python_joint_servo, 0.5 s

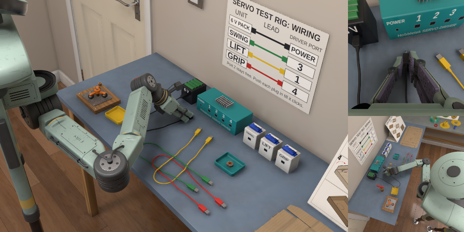R joints 76 84 -83 134 -125 77 59, 732 -57 28, 67 0 -74, 0 -100 0, 13. Torso joints 587. Base. Camera 137 -1165 1013, 35 70 -62, 90 -44 0
arm.servo_j([1.319, 1.464, -1.446, 2.337, -2.189, 1.342, 1.036])
arm.gripper.move(0.013)
torso.move(0.587)
base.move(0.000, 0.000, 0.000)

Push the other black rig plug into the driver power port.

arm.servo_j([1.320, 1.477, -1.415, 2.330, -2.146, 1.336, 1.006])
arm.gripper.move(0.000)
